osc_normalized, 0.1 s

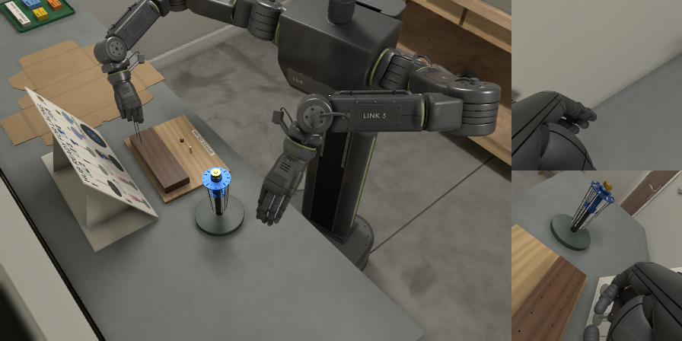R 433 -403 167, -1 0 -100, 44 90 0, 6, tips 14 26 91, 15 53 92, 5 37 62, -9 34 55, -18 33 50. L 546 158 347, 0 0 -100, -100 0 0, 81, tips 13 10 103, 18 -89 104, 3 -90 105, -11 -90 102, -24 -88 86. Base. Camera 1061 493 1155, -52 -39 -76, -60 80 0

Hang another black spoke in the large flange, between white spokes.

[-0.014, -0.032, -0.005, 0.004, 0.003, -0.042, 0.84, 0.000, 0.000, 0.000, 0.000, 0.000, 0.000, 0.000, 0.000, 0.000, 0.000, 0.000, 0.000, 0.000, 0.000, 0.000, 0.000, 0.000, 0.000, 0.000, 0.000, 0.000, -1.00, 0.000, 0.000, 0.000, 0.000, 0.000, 0.000, 0.000, 0.000, 0.000, 0.000, 0.000, 0.000, 0.000, 0.000, 0.000, 0.000, 0.000, 0.000]
